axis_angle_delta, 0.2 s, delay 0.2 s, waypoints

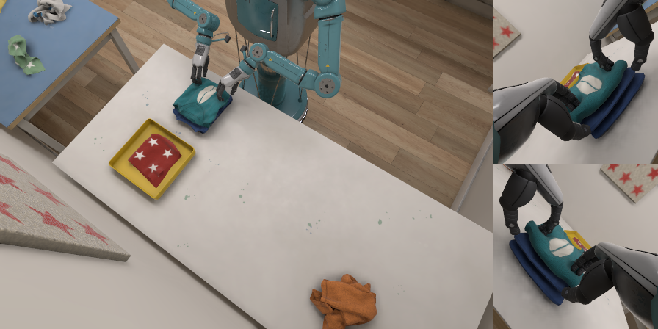R 412 -85 63, 31 8 -95, 91 25 32, 38, tips 15 20 124, 21 73 126, 4 73 125. L 416 51 63, 31 -9 -95, -91 27 -32, 41, tips 15 -17 124, 21 -73 126, 4 -73 125. Base. Camera 911 598 1196, -25 -24 -94, -60 80 -5

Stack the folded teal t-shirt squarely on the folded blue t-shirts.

right position: -0.5 -0.4 1.6; rotation: -0.24 0.97 0.00 2.1; gripper: 4.9; thumb: 0.0 -0.6 0.0; index: 0.0 0.7 0.0; middle: 0.0 0.7 0.0
left position: -0.4 0.4 1.7; rotation: 0.24 0.97 0.00 2.1; gripper: 4.9; thumb: 0.1 0.3 0.0; index: 0.0 -0.7 0.0; middle: 0.0 -0.7 0.0
base: -0.1 0.0 0.0
